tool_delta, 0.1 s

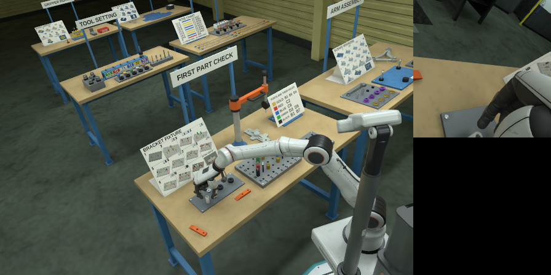R -163 1159 1115, -1 100 0, -99 -1 13, 22, tips 21 36 177, 22 97 179, 9 62 106, -14 57 94, -31 55 85. Base. Camera 1211, -8 57 81, 99 14 0

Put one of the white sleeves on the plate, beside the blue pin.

R500500503500500500499t500500500i500500500m500500500r500500500l500500500 B500500500
